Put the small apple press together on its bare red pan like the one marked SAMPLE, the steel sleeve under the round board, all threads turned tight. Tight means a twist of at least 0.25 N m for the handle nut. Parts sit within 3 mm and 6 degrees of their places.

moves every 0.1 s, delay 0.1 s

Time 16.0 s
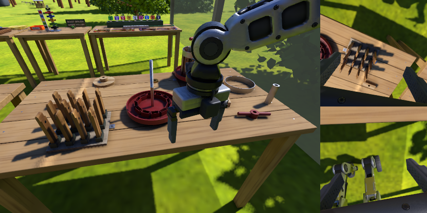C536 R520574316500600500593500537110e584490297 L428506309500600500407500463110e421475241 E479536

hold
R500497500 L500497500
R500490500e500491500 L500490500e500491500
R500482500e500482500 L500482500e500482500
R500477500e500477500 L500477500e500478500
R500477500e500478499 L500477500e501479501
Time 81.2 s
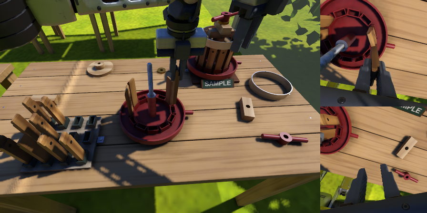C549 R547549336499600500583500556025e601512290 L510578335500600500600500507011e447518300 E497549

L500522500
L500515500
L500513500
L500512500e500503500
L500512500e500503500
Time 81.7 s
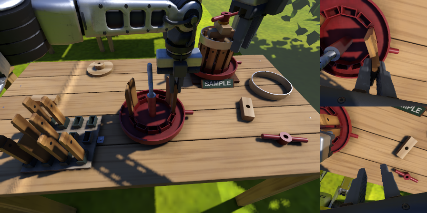C549 R548549336499600500583500556025e601512290 L511586335500600500600500507011e448522301 E497549

L500507500e500502500
hold
L500500500
hold
L500500500500500500514
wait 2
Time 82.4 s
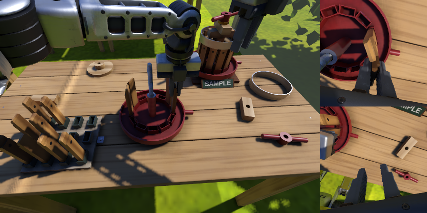C549 R547549336499600500583500556025e600512290 L510588335500600500600500507025e448523301 E497549

hold
L500497500
L500483500
L500469500
L500468500
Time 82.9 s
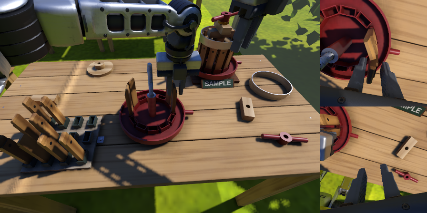C549 R547549336499600500583500556025e600512290 L511583335500600500600500507025e447519300 E497549

L499474499
L494481493
L488487484
L479493470
L471498461500500500507
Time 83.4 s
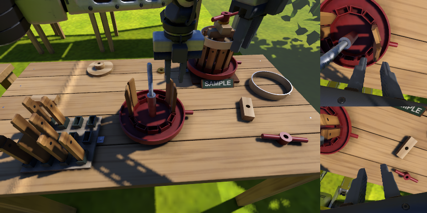C549 R547549336499600500583500556025e600512290 L507572330500600500600500507025e439513299 E497549

L464500459
L460501462
L455500469
L454500476
L462501485
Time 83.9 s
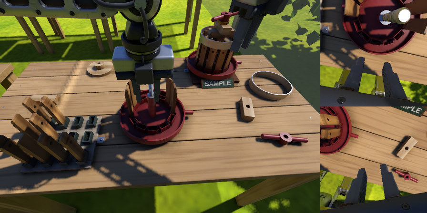C549 R547549336499600500583500556025e601512290 L484571310501600501600499507032e414511292 E497549

L471501493
L473501496
L468502495e474501483
L459504490e465503475
L452506485e459508467
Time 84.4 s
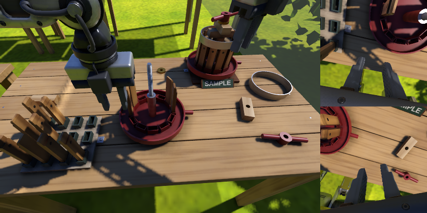C549 R547549336499600500583500556025e600512290 L469572306500600501600500507032e398512282 E497549

L450509481e457512461
L452511478499501500500e461514458
L459512478e468514460
L467511480
L481507489
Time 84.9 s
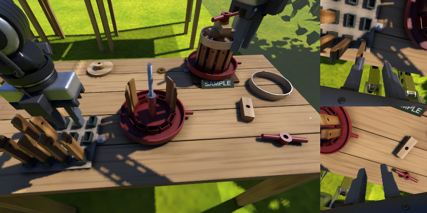C549 R547549336499600500583500556025e601512290 L443578294501600500600499506032e379519260 E497549

L493503496
L500500500500500501500
hold
hold
L500513500
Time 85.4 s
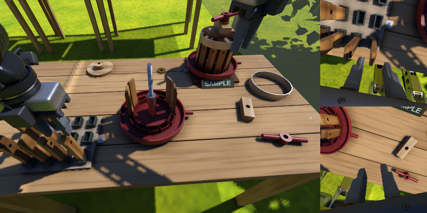C549 R547549336499600500583500556025e601512290 L441578293500600500600500507032e378520259 E497549

L500525500500499500500
L500530500
L500527500
L501517500
L500507500
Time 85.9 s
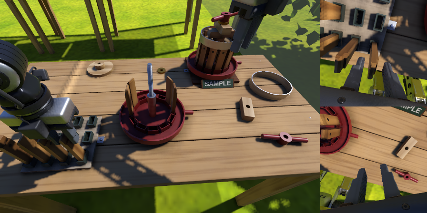C549 R547549336499600500583500556025e601512290 L441591293500600500600500507032e378525260 E497549

L500502500
hold
hold
L500499500500500500468
hold
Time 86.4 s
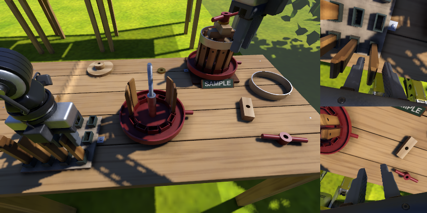C549 R547549336499600500583500556025e601512290 L441592293500600500600500507024e378525260 E497549

hold
hold
L500499500
L500490500
L503480501500501500500
L514477507500503500500e510485514
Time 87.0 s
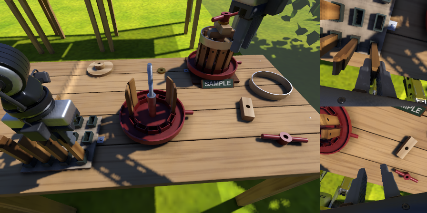C549 R548549336499600500583500556025e601512290 L442586294500600500600500506011e378524260 E497549

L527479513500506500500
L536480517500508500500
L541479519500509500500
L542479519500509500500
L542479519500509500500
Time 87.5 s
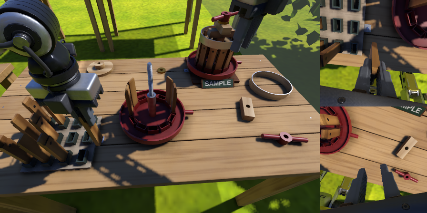C549 R547549336499600500583500556025e600512290 L462575303499600500600501491011e393515278 E497549

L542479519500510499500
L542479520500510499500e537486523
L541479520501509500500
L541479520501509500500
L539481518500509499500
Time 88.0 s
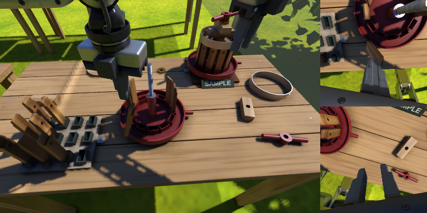C549 R547549336499600500583500556025e600512290 L483564313500600500597500475000e414509291 E497549

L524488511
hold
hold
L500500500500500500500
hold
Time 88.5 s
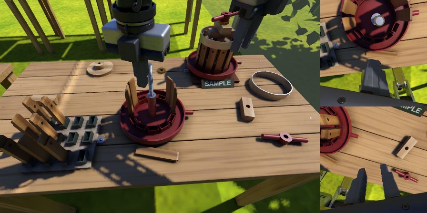C549 R547549336499600500583500556025e601512290 L489561316500600500596500471000e420508293 E497549

hold
L501507497500507500536
L504514493500514500500
L506518491500517500500
L506519492500518500500
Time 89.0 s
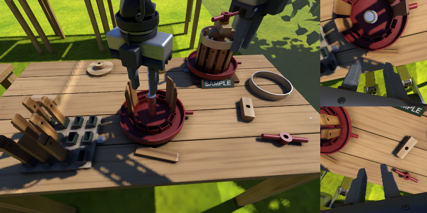C549 R547549336499600500583500556025e600512290 L491567313500600500588500452036e421510295 E497549

L506519492500518500500
L506519491500518500500
L506519491500518500500
L506519492500518500500
L506519492500518500500
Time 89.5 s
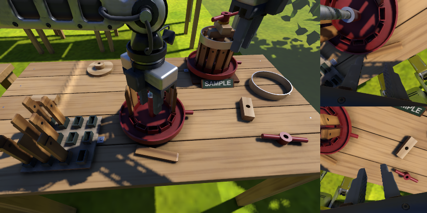C549 R547549336499600500583500556025e600512290 L494576309500600500569500428036e423516297 E497549

L506519491500518500500
L506518491500518500500
L506518492500518499500
L506519492500518499500
L506519491500518500500
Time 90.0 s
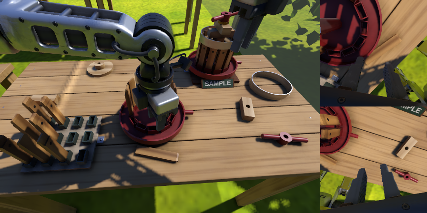C549 R547549336499600500583500556025e601512290 L497588304500600500538500407036e426522298 E497549

L506518491500518500500
L506518492501518500500
L505519492500518500500
L506519491500518500500
L506519492500518500500
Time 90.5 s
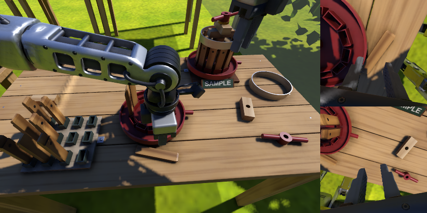C549 R547549336499600500583500556025e601512290 L501598299500600500504500400036e430528300 E497549

L506518491500518500500
L506517492500517499500
L505516493500515500500
L503510496500510500500
hold
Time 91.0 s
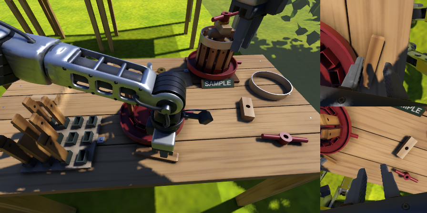C549 R547549336499600500583500556025e600512290 L503605296500600500479500402036e433532301 E497549

hold
hold
L500508500500499500500
L500516500500498500500e503506500
L500519500e503508500
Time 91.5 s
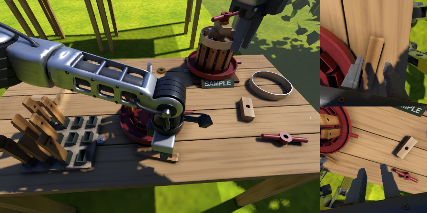C549 R547550336499600500583500556025e601512290 L503609296500600500480500402036e434534300 E497549

L500518500e503508500
L500518500
L500516500
L500511500
L500506500
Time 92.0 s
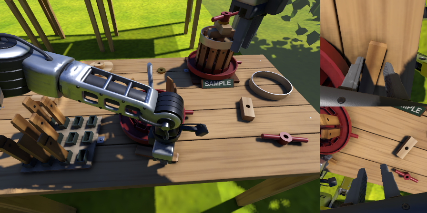C549 R547549336499600500583500556025e601512290 L503617296500600500481500402036e435538300 E497549

hold
hold
L500500500500500500464
hold
hold
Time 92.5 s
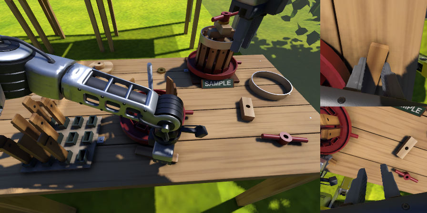C549 R547549336499600500583500556025e600512290 L503618296500600500481500402027e435539300 E497549

hold
L500498500
L499491499
L499482498500500499500
L501473497499500494500
L503467497497500488500
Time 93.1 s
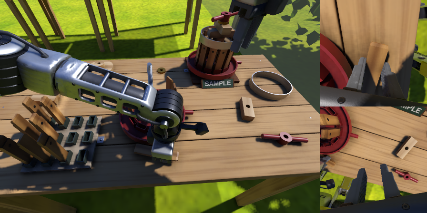C549 R547549336499600500583500556025e600512290 L503611295504600500481500402027e432535300 E497549

L502463500496500485500
R498500499500501500503 L501463502497500485500
R490499491498506504500 L500468503497500484500
R480499483496511507500 L499473505496500484500
R474498479495514509500 L498474507496500483500
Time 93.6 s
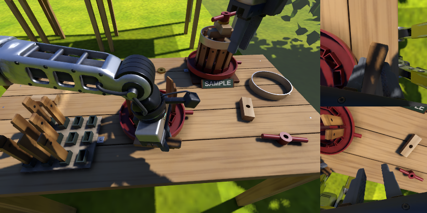C549 R543549333494600498587506549028e601513290 L503593296532594494481500402027e414533295 E497549

R472498478495515510500 L497472508497500483500
R472498477496516511500 L497471509497500483500
R472498477496516511500 L497470510496501483500
R472497478496515511500 L497470510496501483500
R472497479497515511500e505499495 L496469509496500483500
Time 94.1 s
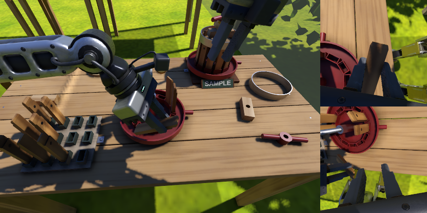C549 R528548320474596495594527522028e603514289 L502577301560579488480500402027e400537286 E497549

R473498479498515511500e506499494 L496469509496500483500
R473497479499515511500e506499494 L496469509497500483500
R472497480499516511500 L496471509497500484500
R473497481500516511500 L496474508497500485500
R474497481500515511500 L498484505498500491500
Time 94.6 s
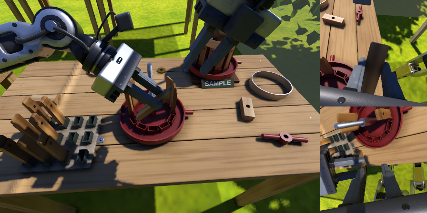C549 R513546309454589504589546494028e605513286 L499561306581556484480500402027e393542280 E497549

R477497483501513510500 L500494502499500497500
R486498490500508507500
R495499496
hold
hold
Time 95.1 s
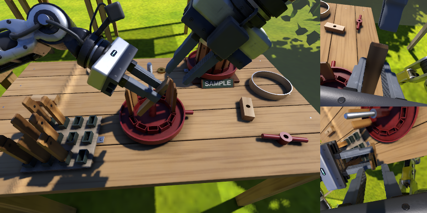C549 R507545304446584510582555484028e606513286 L499559306583554483480500402027e393542280 E497549

R495508503501501500500
R490515504502501499500
R488518504
R489518503501501500500
R490517503
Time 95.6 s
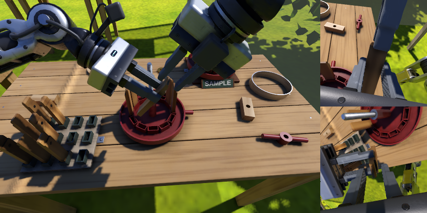C549 R502552306447584513582554484028e602514290 L499559306582554483480500402027e393542280 E497549

R491516502500500500500
R493510502
R497505501
hold
hold
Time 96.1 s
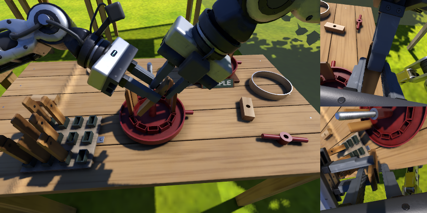C549 R499557307447584513582554484028e600516292 L499559306582554483480500402027e393542280 E497549

R500500500500500500472
hold
hold
hold
L500500500500500499521
hold
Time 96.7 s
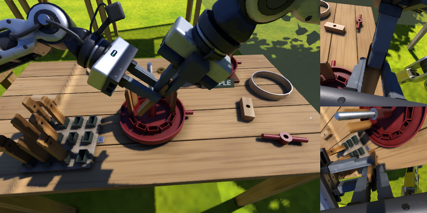C549 R499557307447584513582554483011e600516292 L499559306582554483480500402027e393542280 E497549

hold
hold
R501499500 L498499500
R507496500 L487492502
R514494501499501498500e508494492 L476485505500501501500e487490491
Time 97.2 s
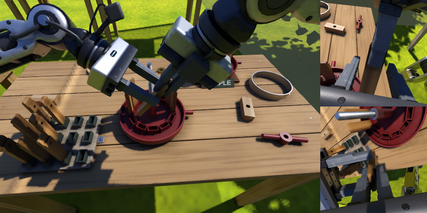C549 R500557307447584513582554483011e601516291 L497558307583554483480500402048e391542278 E497549

R513493507498504492500 L471487506501503503500
R509494515496506486500 L471495505502507505500
R505495520495507483500 L471503505503511507500
R505495519495507484500 L471508504504513509500
R505496515496505488500 L472510503505514510500
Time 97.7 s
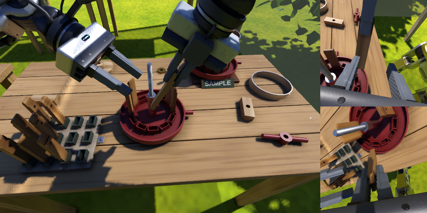C549 R505553314469595510590533472011e593508294 L481556309574563475466502406048e389538276 E497549

R504496511497504491500 L472510503505514511500
R504495513496505489500 L472510504504514511500
R505494517494507486500 L471510505505514510500
R505494519493507485500 L471511505505514510500
R505494517494506487500 L473510504505513509500
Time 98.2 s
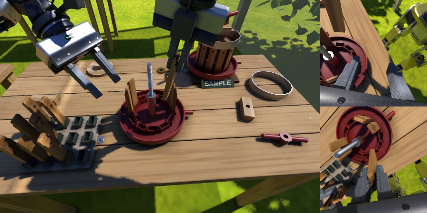C549 R508551322492600503591508460011e580503298 L466562311552578464442501418048e391535278 E497549

R503496510497504492500 L483506503504509505500
hold
hold
hold
hold
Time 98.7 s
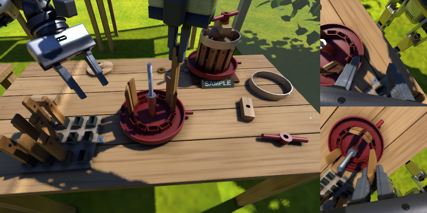C549 R509550325500600500590501456011e576501299 L461563312546581463436501423048e391535279 E497549

hold
R500514502499500499500
R500529504e499510505
R500540503e500514506
R500545501e502518506
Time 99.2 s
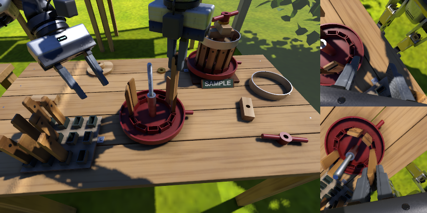C549 R508563326501600499590499457011e576505301 L462563312546581463436501423048e391535279 E497549

R500547500
R500544500
R500533500
R500522500
R500515500
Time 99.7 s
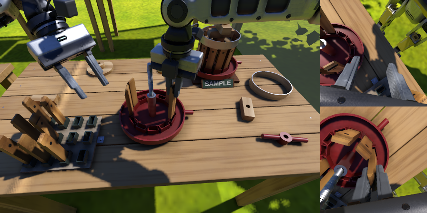C549 R509581326500600499590499457011e576515304 L461563312546581463436501423048e391535279 E497549

R500513500
R499513500
R499512500
R499507500
R500502500
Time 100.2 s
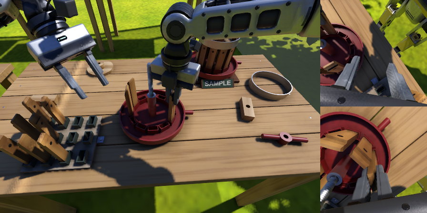C549 R508587326501600499590499457011e575518305 L461563312546581463436501423048e391535279 E497549

hold
hold
R500500501500500500514 L489504502503505503484
R500498501 L478507504506511506500
R499486500e500490498 L472509506508514508500e498493499
R501471501e501483496 L471509506508514508500
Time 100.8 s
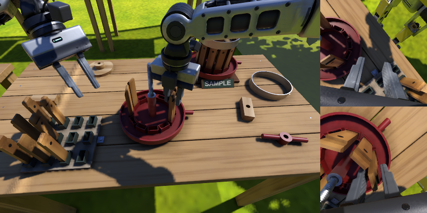C549 R508582326501600500590499457025e575516304 L452566314532588465425501434032e390534278 E497549

R512464503 L471509506508514507500
R525464506 L471509507509514507500
R534468509 L472509508510515507500e493494493
R539471510 L472509507510515506500e491491491
R541473510e516495491 L471509507510514505500e491493489
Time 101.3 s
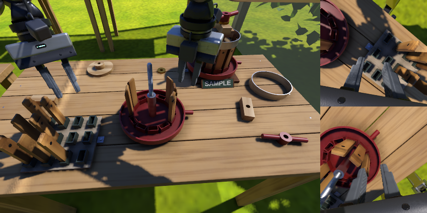C549 R522567330500600500590499456025e586510298 L438571317515595473411501455032e387531275 E497549

R541473510500500501500e527495482 L472509508510514505500e490497488
R542473511e525494481 L472509509510514504500
R541472510 L473508508511515503500
R535476509 L473508508511515503500
R528481508 L473508508511514503500
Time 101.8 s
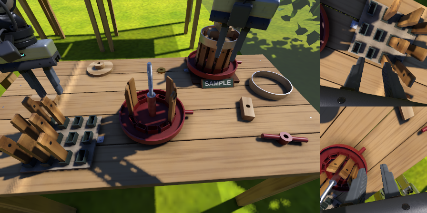C549 R545551336499600500590501456025e599507290 L422575322502600492401500483032e382530268 E497549

R517490505 L474508508509511502500
R506496501 L476507507506508501500
L485505504503505500500
hold
L500500500
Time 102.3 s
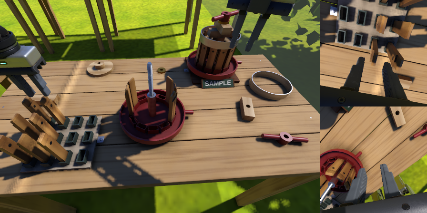C549 R548549336500600500590500456025e600506288 L414578324500600500400500494032e378532262 E497549

hold
L500502500
L500513500
L500524500
L500529500
L500527500
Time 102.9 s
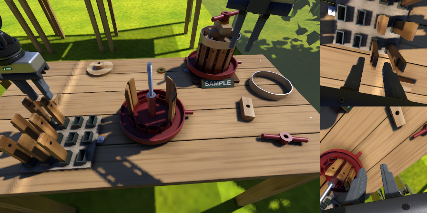C549 R548549336500600500590500456025e600506288 L414585324500600500400500494032e378534261 E497549

L500518499
L500508500
hold
hold
L500499500500500500468
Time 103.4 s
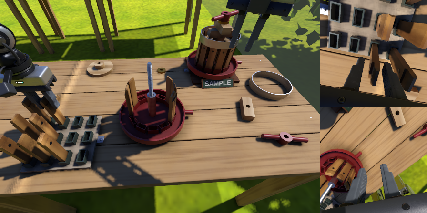C549 R548549336500600500590500456025e600506288 L414591324500600500400500494032e378536261 E497549

hold
hold
L500500500
L500498500
L501489500
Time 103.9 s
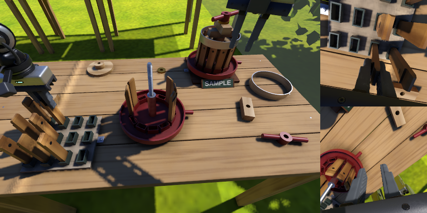C549 R548549336500600500590500456025e600506288 L414591324500600500400500494011e378536261 E497549

L504480500
L517478499501505500500
L531481497500511500500
L541482497500514500500e511492519
L546482497500516500500
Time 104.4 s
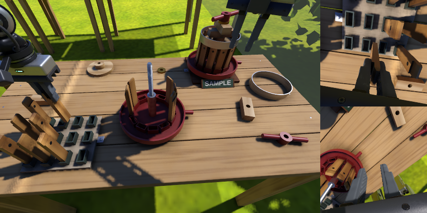C549 R548549336500600500590500456025e600506288 L425581323500600500400500507011e381533266 E497549

L548481497500516500500
L549481497500516500500
L548482496500516500500
L548482496500517500500
L548482497500517500500
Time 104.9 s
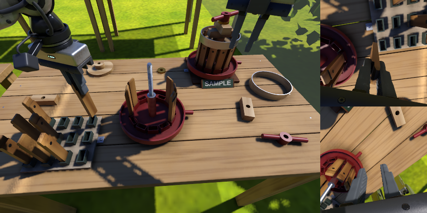C549 R548549336500600500590500456025e600507288 L454570321499600500408499540011e393529281 E497549

L548481497500516499500
L548481496500516499500e534487523
L548481496500516500500e536485521
L548482497500516500500e539484519
L548482497500516500500e540478515
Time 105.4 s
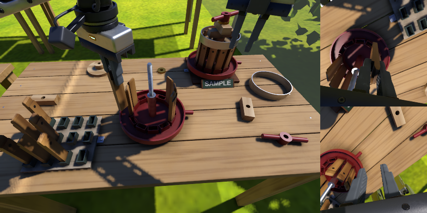C549 R548549336500600500590500456025e600506288 L477561320500600500423500563011e412522293 E497549

L548482497500516500500e542477512
R500500500 L547481497500516499500
L542484497500514499500
L534487497500512500500
L519492498500507500500
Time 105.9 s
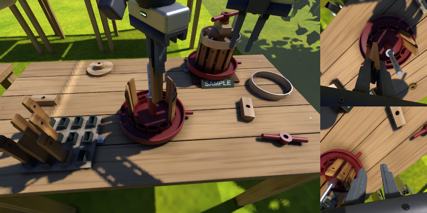C549 R548549336500600500590500456025e600506288 L501552318500600500443500582011e433513298 E497549

hold
L500500501
hold
L500503500
L500514500500500499500
